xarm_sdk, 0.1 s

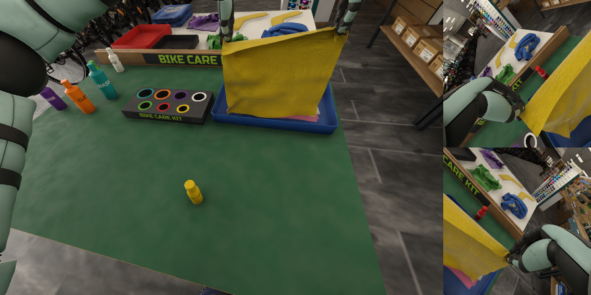R 674 -108 224, 0 0 -100, 100 0 0, 0, tips 16 39 103, 18 53 104, 4 41 105. L 674 114 206, 0 0 -100, -100 0 0, 0, tips 16 -46 100, 18 -52 104, 4 -37 103. Base. Camera 273 21 358, 58 20 -79, 21 -97 -9
right.set_servo_cartesian([674.4, -108.0, 224.2, -179.9, -0.1, 89.9])
right.set_gripper_position(0)
right.move_thumb(15.7, 39.0, 103.0)
right.move_index(17.8, 52.6, 104.4)
right.move_middle(4.3, 41.2, 105.3)
left.set_servo_cartesian([674.4, 113.5, 206.1, -179.9, -0.1, -90.1])
left.set_gripper_position(0)
left.move_thumb(16.2, -46.1, 100.3)
left.move_index(17.8, -52.2, 104.3)
left.move_middle(3.7, -37.2, 102.8)
base.move(0.0, 0.0, 0.0)

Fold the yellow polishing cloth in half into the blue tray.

right.set_servo_cartesian([686.5, -108.6, 211.5, -180.8, -0.3, 89.9])
right.move_thumb(14.8, 52.1, 96.9)
right.move_index(17.2, 44.3, 101.6)
right.move_middle(4.3, 35.3, 101.9)
left.set_servo_cartesian([686.2, 113.8, 193.4, -179.5, 0.0, -90.1])
left.move_thumb(14.2, -51.5, 97.7)
left.move_index(17.2, -44.1, 101.4)
left.move_middle(3.8, -35.9, 102.0)
